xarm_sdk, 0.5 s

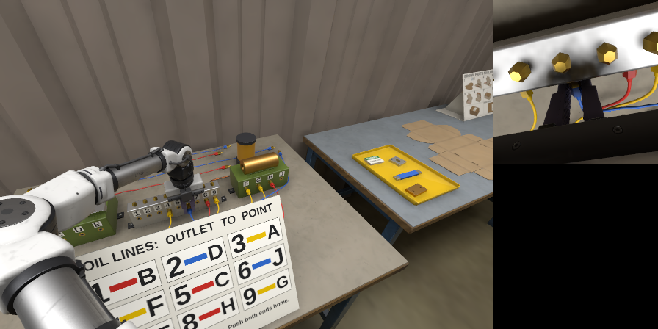R 795 -42 54, 0 1 -100, 1 -100 -1, 15. Base. Camera 250 -32 630, 74 -30 -61, -37 -93 0
arm.set_servo_cartesian([794.9, -41.7, 53.9, -179.6, 0.1, 0.7])
arm.set_gripper_position(114)
base.move(0.0, 0.0, 0.0)

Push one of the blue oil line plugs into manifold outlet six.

arm.set_servo_cartesian([812.4, -42.1, 54.1, -179.5, -0.2, 0.7])
arm.set_gripper_position(0)
base.move(-0.3, 0.0, 0.0)
